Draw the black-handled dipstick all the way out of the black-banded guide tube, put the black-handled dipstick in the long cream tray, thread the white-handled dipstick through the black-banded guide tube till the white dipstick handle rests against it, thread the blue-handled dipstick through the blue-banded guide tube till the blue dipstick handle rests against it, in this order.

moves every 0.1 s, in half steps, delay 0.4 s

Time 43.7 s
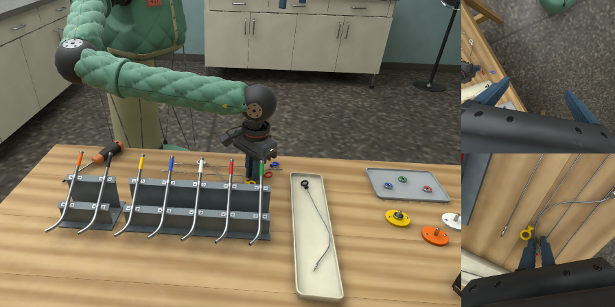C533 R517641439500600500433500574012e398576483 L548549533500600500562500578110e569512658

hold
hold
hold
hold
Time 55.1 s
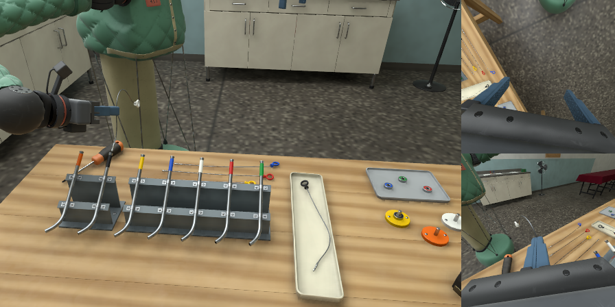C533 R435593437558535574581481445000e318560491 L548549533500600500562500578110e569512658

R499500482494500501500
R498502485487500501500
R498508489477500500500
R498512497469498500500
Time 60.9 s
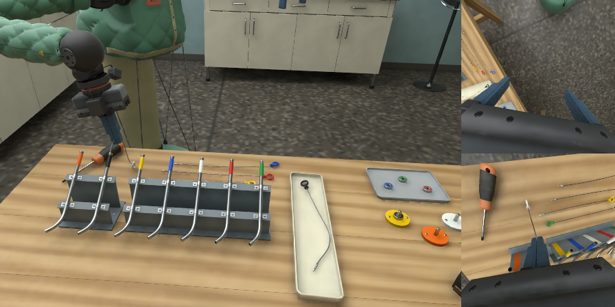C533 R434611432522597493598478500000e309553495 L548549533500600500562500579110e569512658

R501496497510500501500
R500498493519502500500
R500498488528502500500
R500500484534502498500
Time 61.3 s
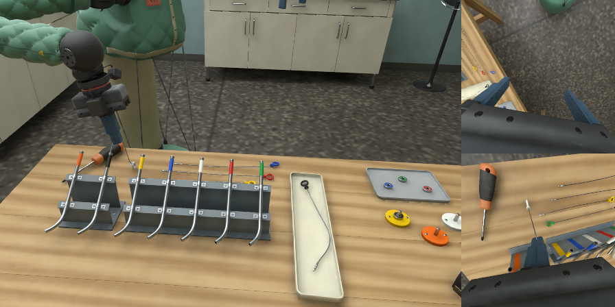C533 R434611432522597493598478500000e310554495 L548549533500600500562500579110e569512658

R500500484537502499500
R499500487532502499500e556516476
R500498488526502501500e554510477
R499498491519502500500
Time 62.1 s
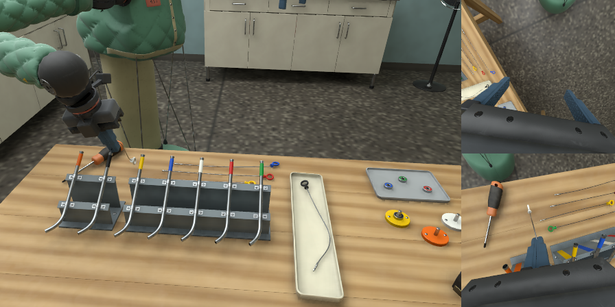C533 R434612425523592531597480489000e323557489 L548549533500600500562500578110e569513658

hold
hold
R499496503500500500524
hold
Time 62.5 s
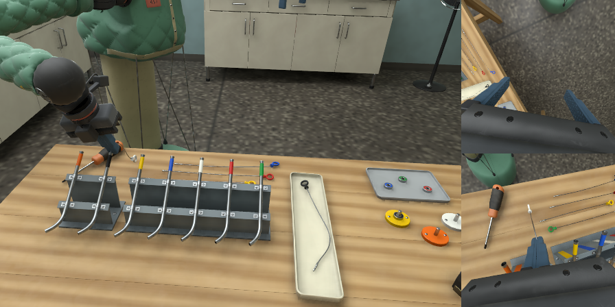C533 R434612425523591534597480488000e323557488 L548549533500600500562500579110e569513658

hold
hold
hold
hold
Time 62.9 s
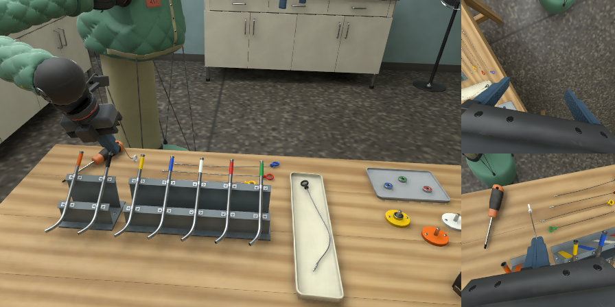C533 R434612425523591534597480488017e323557488 L548549533500600500562500579110e569513658

R500496504491500501500
R501498506482500501503
R501500509469500502500
R497502511457500502500
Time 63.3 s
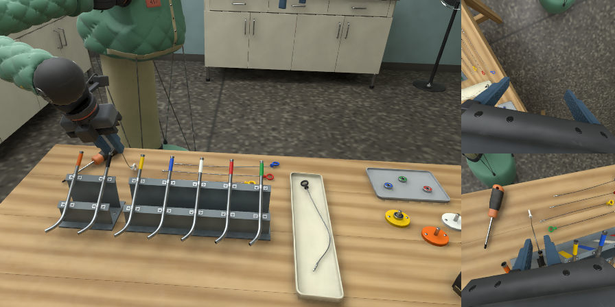C533 R434612425523591534597480488024e323557488 L548549533500600500562500578110e569513658

R498504513448502503500
R498506513444502503500
R500508512442502504500
R500508512445502505500
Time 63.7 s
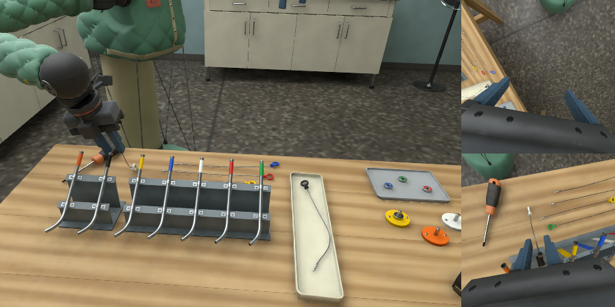C533 R434613426521597514598480492027e317556491 L548549533500600500562500578110e569513658

R502508511446500504500
R501506509451500504500
R500504507463500501500
R499500505475500501500
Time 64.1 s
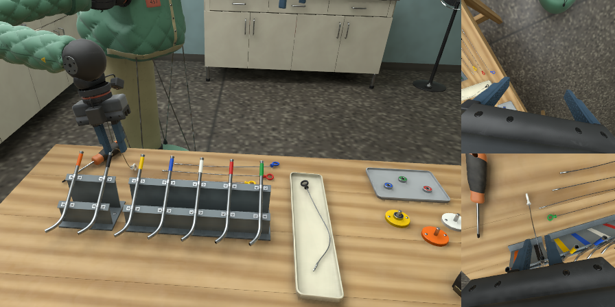C533 R434615428518596478598481498027e309554495 L548549534500600500562500579110e569513658

hold
hold
hold
R500496504
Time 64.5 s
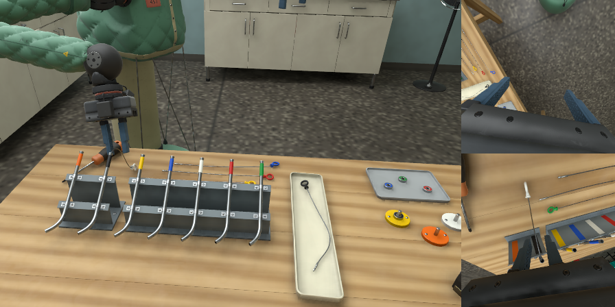C533 R434617429516585449599483504027e306554497 L548549533500600500562500578110e569513658

hold
hold
R499496503499500498473
hold
hold
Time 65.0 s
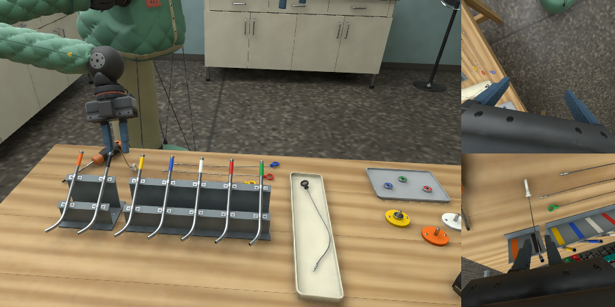C533 R434617429516583447599484504027e306554497 L548549533500600500562500578110e569513658

hold
hold
hold
hold
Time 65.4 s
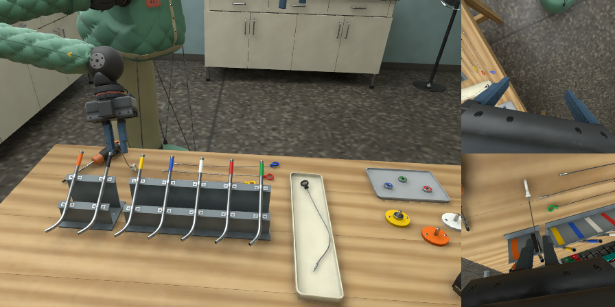C533 R434617429516583447599483504000e305554497 L548549533500600500562500579110e569513658

hold
R499494503503500501500
R499494503507500500500
R500492500514500501500
R499488498525500499500
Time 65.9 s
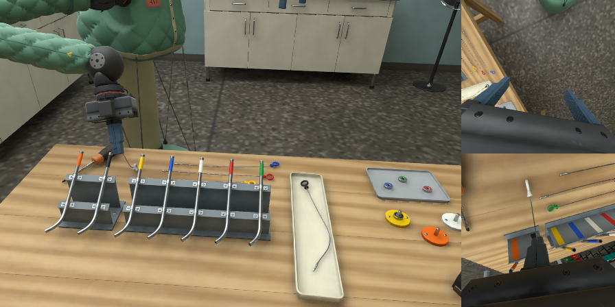C533 R434617429516583447599483504000e305554497 L548549533500600500562500579110e569513658

R499486498531500498500
R499486498536500497500
R499486498537500496500
R501484497536500497500
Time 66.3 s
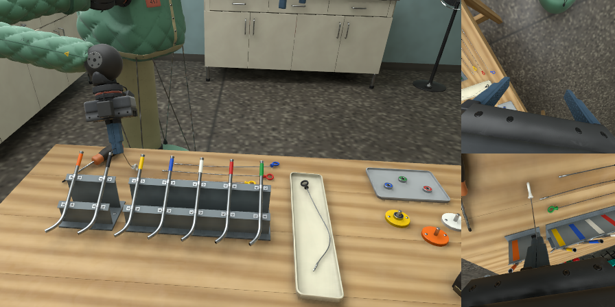C533 R434617429516589456599483502000e307554497 L548549533500600500562500578110e569513658

R501486497537500499500
R501488497538500498500e543504479
R500490496538500498500
R500490496537498496500
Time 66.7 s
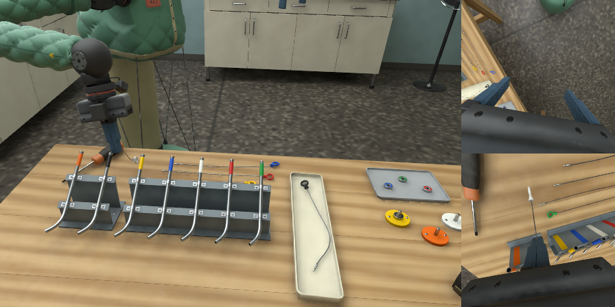C533 R434614428519596481598481497000e310555495 L548549533500600500562500578110e569513658

R498492497536498497500
R500490496533500497500
R500494496525500499500
R499496498516500500500
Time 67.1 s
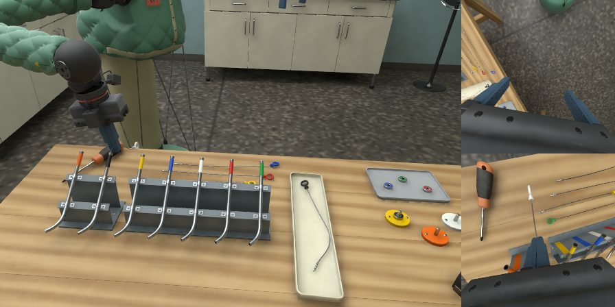C533 R434613426520597509598480492000e316555492 L548549533500600500562500578110e569512658

R500496500509500499500
R498496501
hold
hold
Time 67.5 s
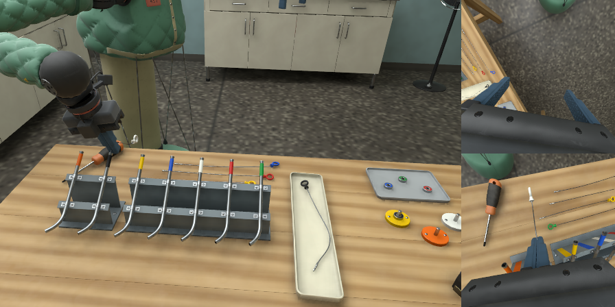C533 R434613425522594528597481489000e322557489 L548549533500600500562500578110e569512658

hold
hold
R499496503500500500522
hold
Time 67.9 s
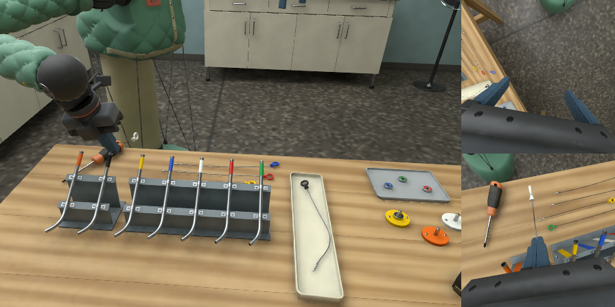C533 R434613425522593529597480488000e322557489 L548549533500600500562500579110e569512658

hold
hold
hold
hold
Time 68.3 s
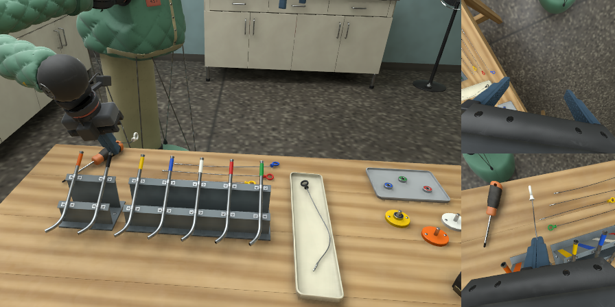C533 R434613425522593529597480488010e322557489 L548549533500600500562500578110e569512658

hold
hold
hold
hold
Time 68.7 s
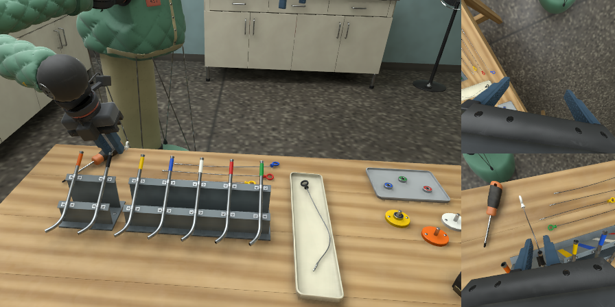C533 R434613425522593529597480488022e322557489 L548549533500600500562500578110e569512658

hold
hold
hold
hold
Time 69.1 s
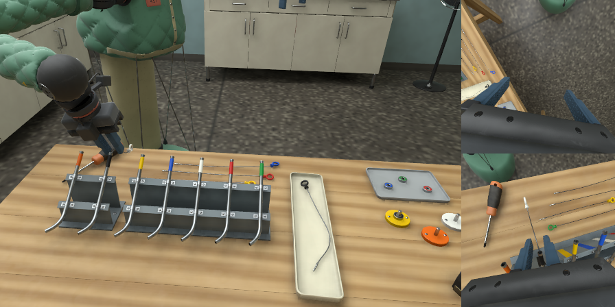C533 R434613425522593529597480488022e322557489 L548549533500600500562500578110e569512658

hold
hold
hold
hold
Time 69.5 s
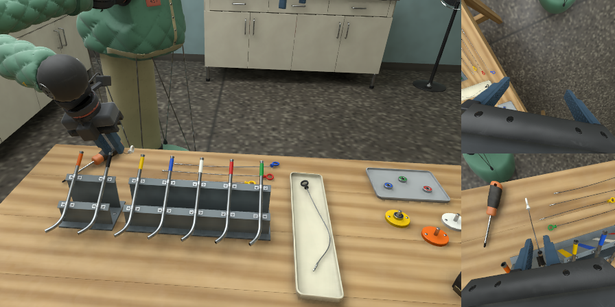C533 R434613425522593529597480488022e322557489 L548549533500600500562500578110e569512658

hold
hold
hold
hold
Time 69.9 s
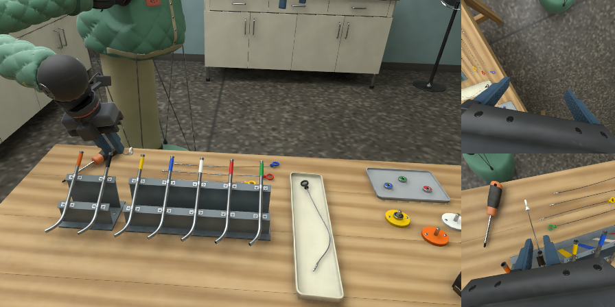C533 R434613425522593529597480488022e322557489 L548549533500600500562500578110e569512658

hold
hold
hold
hold
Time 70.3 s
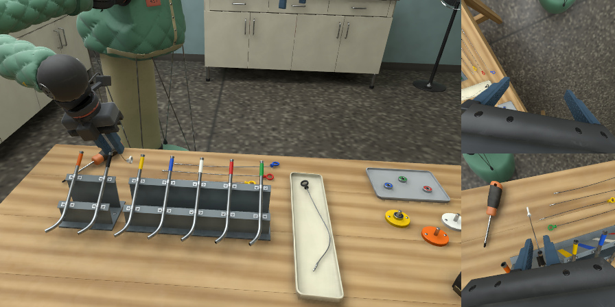C533 R434613425522593529597480488022e322557489 L548549533500600500562500578110e569512658

hold
R499496503498500501504
R499498503492500502500
R500498504484500500500
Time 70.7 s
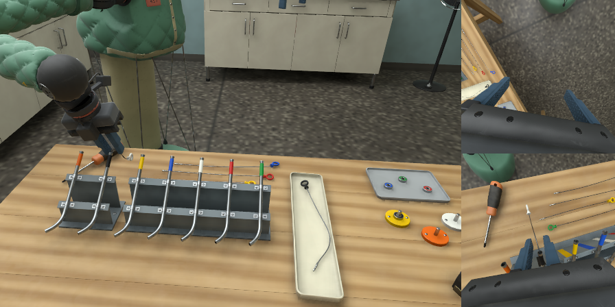C533 R434613425522593529597480488022e322557489 L548549533500600500562500578110e569512658

R500500507470500501500
R498504508457500502500
R500506512448500503500
R500508512444502503500
R502508511444502503500
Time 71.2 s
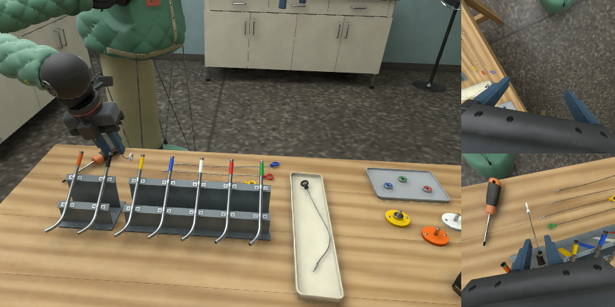C533 R434613425521595521598480490026e319556490 L548549533500600500562500578110e569512658

R501506509445500502500
R500508507448500503500
R500506507453500503500
R501504509462500502500
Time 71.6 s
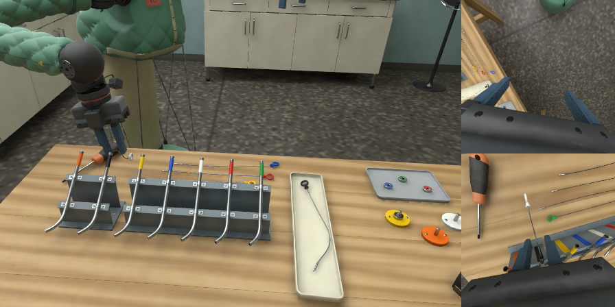C533 R434616427518597484598481497026e310554494 L548549534500600500562500579110e569512658

R500500507475500501500
hold
hold
hold
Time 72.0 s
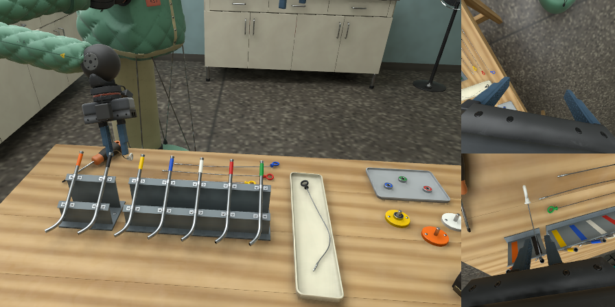C533 R434618428516585450599483504026e306554497 L548549533500600500562500578110e569512658

R499496503500500500474
hold
hold
hold
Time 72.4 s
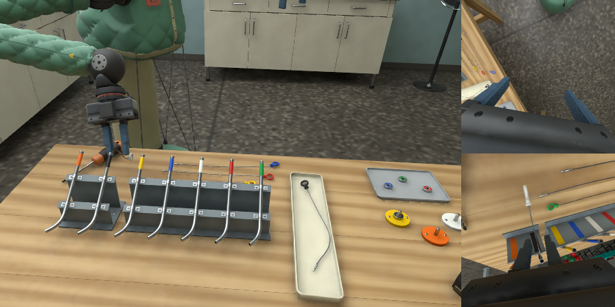C533 R434618428516581444599484505026e306554497 L548549533500600500562500578110e569512658

hold
hold
hold
hold
R499496503503500501500
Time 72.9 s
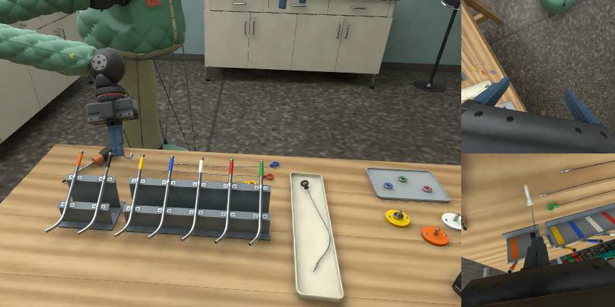C533 R434618428516581444599484505000e306554497 L548549533500600500562500578110e569512658

R499494503507500500500
R499490503516500500500
R500486500525500499500
R500484500533500497500
R500484500537500496500
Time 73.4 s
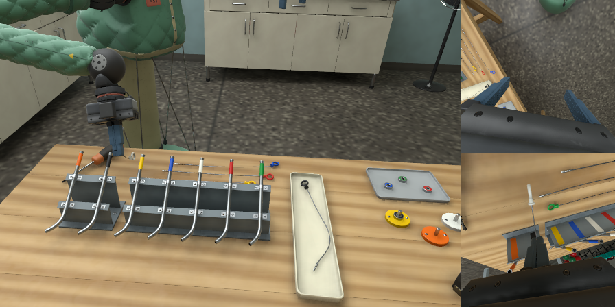C533 R434618428516582446599484504000e306554497 L548549533500600500562500578110e569512658

R498486501538500498500
R499484498538500498500
R499484498537500496500
R499486498537500496500e541502478
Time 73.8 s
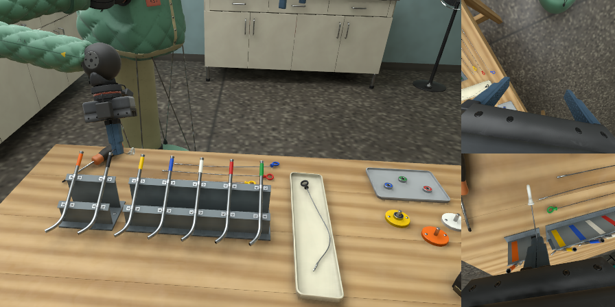C533 R434616428517591463598482501000e308554496 L548549533500600500562500578110e569512658

R499488498538500498500e547504477
R501486497537498499500e551510477
R500490496536498497500e549518480
R500492496534500498500e551516479
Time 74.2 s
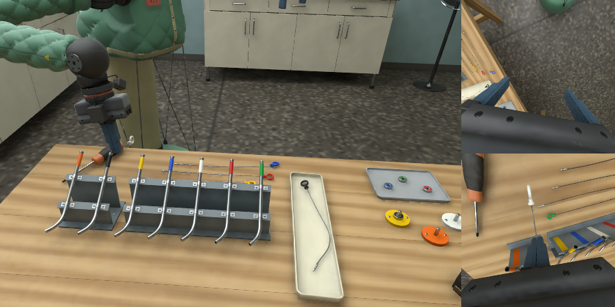C533 R434614427519598490598480496000e312554493 L548549533500600500562500578110e569512658

R497496495530500499500
R498494497518500499500
R497496499509500499500
hold
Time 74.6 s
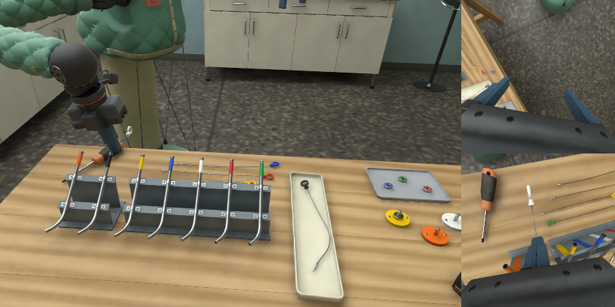C533 R434612426521596517598480491000e320556490 L548549533500600500562500578110e569512658

hold
hold
hold
R501496502500500500522
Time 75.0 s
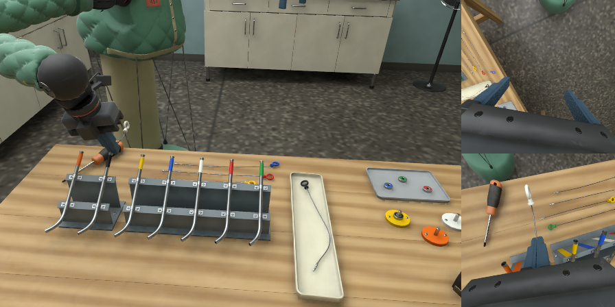C533 R434613425522593529597481489000e322557489 L548549533500600500562500578110e569512658

hold
hold
hold
hold
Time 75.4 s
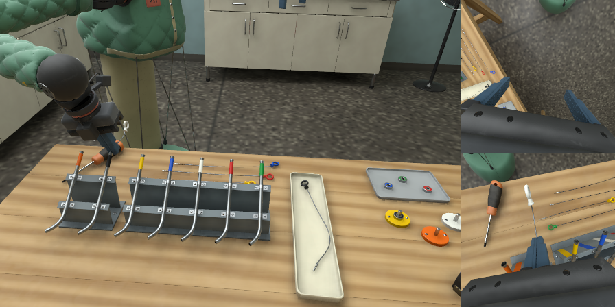C533 R434613425522593529597481489000e322557489 L548549533500600500562500579110e569512658

hold
hold
hold
hold
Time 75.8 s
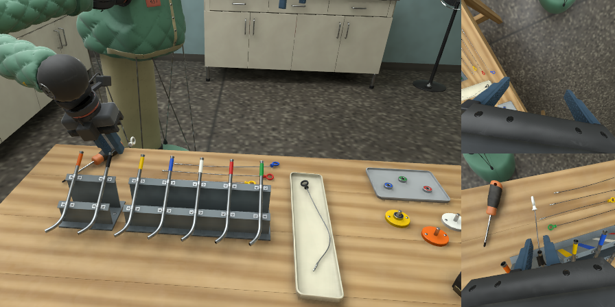C533 R434613424522593529597481489022e323557489 L548549533500600500562500578110e569512658

hold
hold
hold
hold
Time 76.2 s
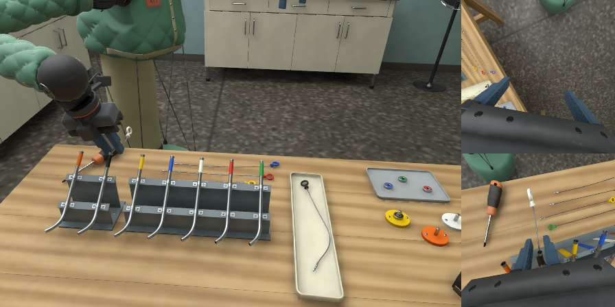C533 R434613424522593529597481489022e323557489 L548549533500600500562500578110e569512658

hold
R499496505498500501504
R502498511492502502500
R504504519483506503500
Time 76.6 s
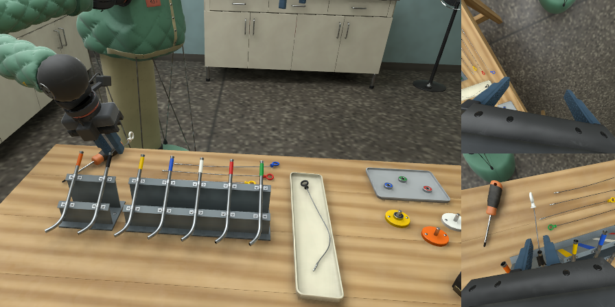C533 R434613424522593529597481489022e323557489 L548549533500600500562500578110e569512658

R506512529471510506500
R508518537457514507500
R511518542451516508500
R512516544453516507500
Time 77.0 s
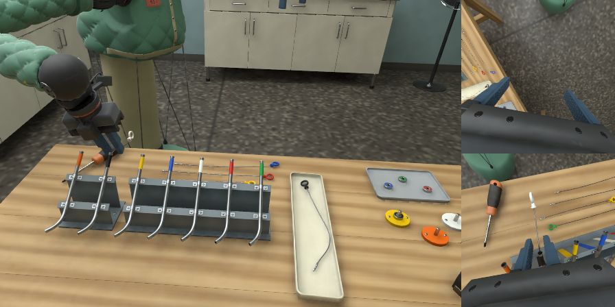C533 R434613426521595525598481488026e320556490 L548549533500600500562500578110e569512658

R512510535464512505500
R506506522476508503500
R503502512
hold
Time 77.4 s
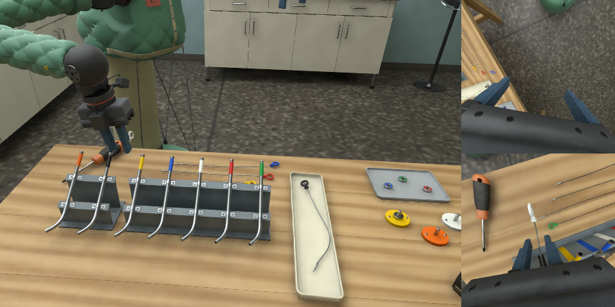C533 R437618433516598493597483484026e313555493 L548549534500600500562500579110e569512658

R499494503500500500500
hold
hold
R499496503
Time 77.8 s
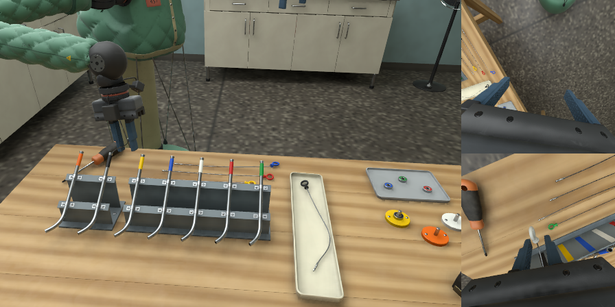C533 R438620437514597478597482481026e312555494 L548549533500600500562500578110e569512657

R499496503500500500474
hold
hold
hold
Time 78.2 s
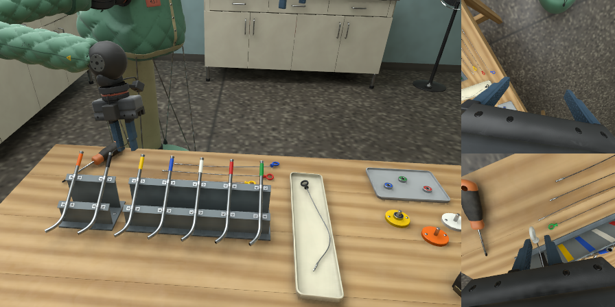C533 R438619437514597478597482481026e312555494 L548549533500600500562500578110e569512658

hold
hold
hold
R498492501503500501500
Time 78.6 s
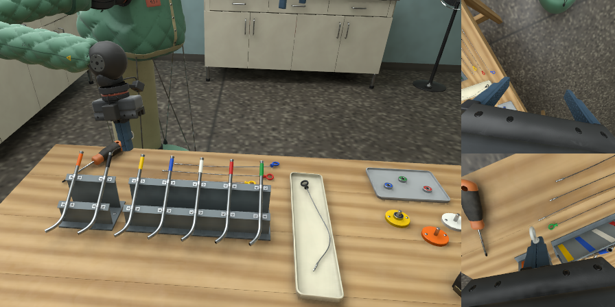C533 R438619437514597478597482481000e312555494 L548549533500600500562500579110e569512658

R496488498507498500500
R495484496512498497500
R494480494516496495500
R495478491519496496500
R495478491519496496500
R496480489520496498500
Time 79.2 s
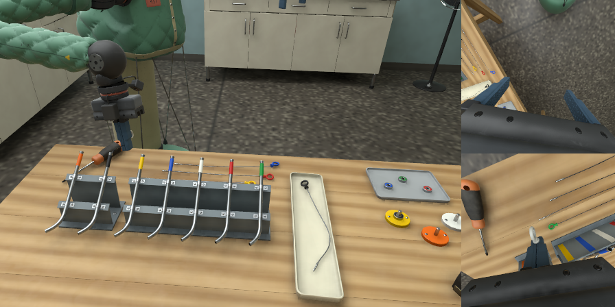C533 R437618436514597482597483481000e312555494 L548549533500600500562500578110e569512658

R495482487520496498500
R495484487521496497500
R495484487520496495500
R494486485521496497500
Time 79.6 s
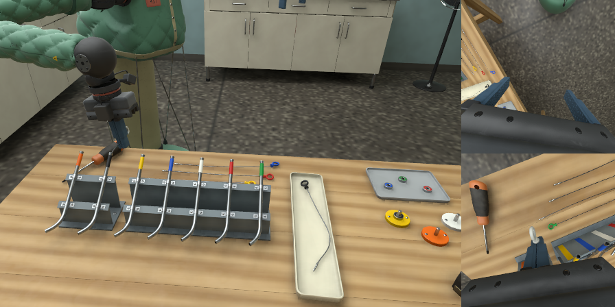C533 R436615434517598496597482482000e313555493 L548549533500600500562500578110e569512658

R495488484521496497500
R497492483521496497500
R495496484520496495500
R496498486517496497500e540510485
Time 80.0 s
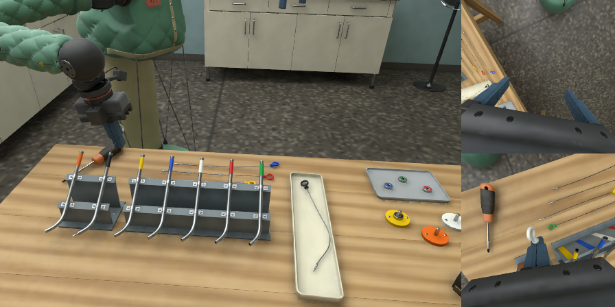C533 R435612430520597512597482482000e317556491 L548549533500600500562500578110e569512658

R496498489511498498500e537506485
R498498492506498499500
hold
R500494500500500500500
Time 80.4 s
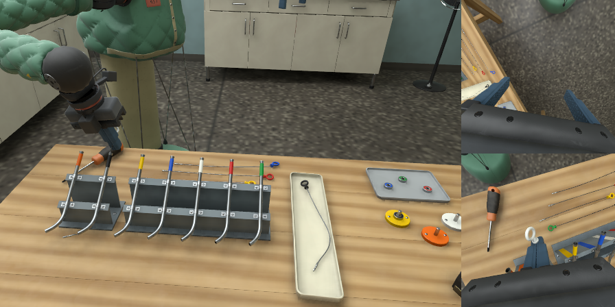C533 R434612426523593528597482482000e322557489 L548549533500600500562500578110e569512658

R498494501
hold
hold
hold
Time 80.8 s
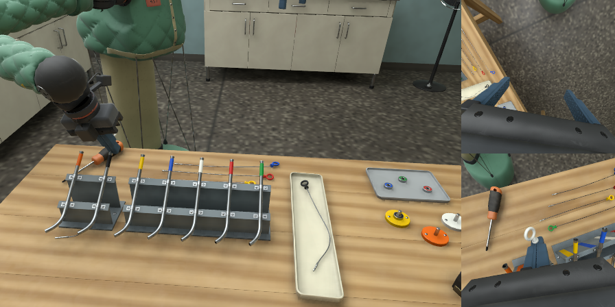C533 R434612425523592532597482483000e323557489 L548549533500600500562500578110e569512658

hold
hold
hold
R499494503500500500522
